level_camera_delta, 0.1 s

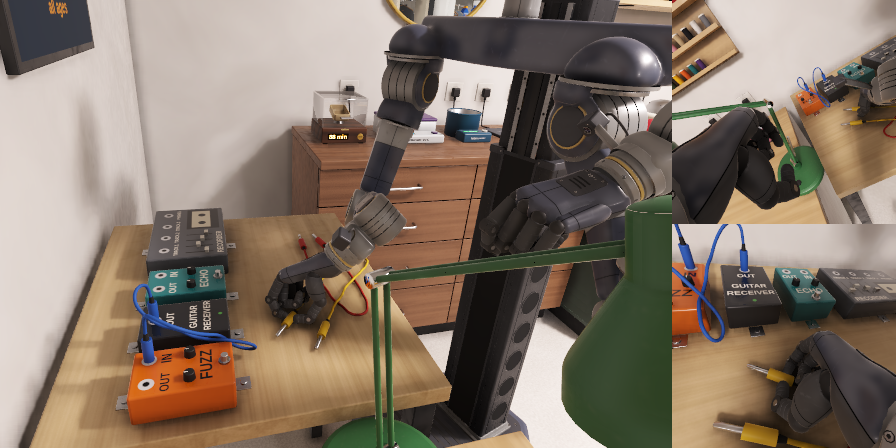R -52 480 620, -15 91 -38, -93 0 36, 0, tips 18 35 105, 19 58 107, 7 43 67, -10 40 59, -21 40 54. L 221 253 471, -30 95 9, 93 26 27, 14, tips 17 -26 106, 17 -68 108, 6 -43 74, -10 -40 66, -21 -39 59. Base. Camera 475, 2 42 91, 100 -6 0

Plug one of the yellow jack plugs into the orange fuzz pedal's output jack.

R500482499500500500499t501514492i503486493m500500498r500501498l500501498 L500500500500500500501t500500500i500500500m500500500r500500500l500500500 B500500500
